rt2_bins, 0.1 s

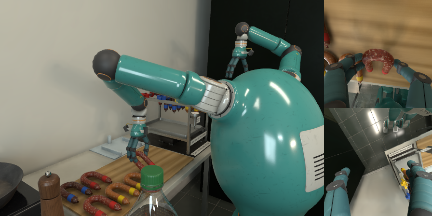R 329 -278 402, 0 0 -100, 0 100 0, 126, tips 0 -75 146, 12 74 147, -12 74 147. L 336 328 69, -11 5 -99, 39 -92 -9, 65, tips 0 43 145, 12 -41 147, -12 -38 146. Base. Camera -476 757 504, 81 -54 -23, -55 -83 1

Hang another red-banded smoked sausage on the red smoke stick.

0 128 128 128 128 128 128 0 128 128 128 128 128 128 128 128 128 138 129 141 130 125 128 154 128 128 128 128 128 128 128 128 128 128 128 128
